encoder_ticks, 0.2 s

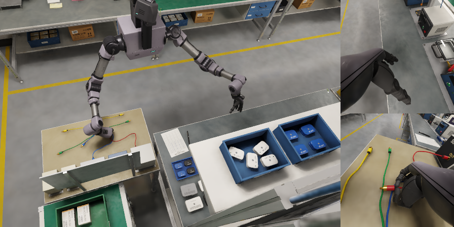R joints 10 34 80 67 -99 -68, 380 -415 7, -31 -2 -95, 30 95 -12, 0, tips 15 38 108, 21 51 109, 5 44 68, -11 40 60, -27 38 55. L joints 45 37 61 -162 89 -92, 645 511 225, 43 -35 -83, 9 -90 42, 96, tips 15 12 123, 26 -106 124, 5 -106 125, -16 -106 122, -40 -102 103. Torso joints 484. Base. Camera 1203 -380 1561, -45 27 -85, 38 92 9
2165,2435,2956,2808,927,1270,0,15,38,108,21,51,109,5,44,68,-11,40,60,-27,38,55,2560,2473,2744,205,3064,1003,96,15,12,123,26,-106,124,5,-106,125,-16,-106,122,-40,-102,103,484,0,0,2048

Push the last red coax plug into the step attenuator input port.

2162,2443,2974,2818,921,1284,0,18,54,99,20,36,99,5,44,65,-11,41,57,-27,39,53,2560,2473,2744,205,3064,1003,96,15,12,123,26,-105,124,5,-106,125,-16,-106,122,-40,-102,103,484,0,0,2048
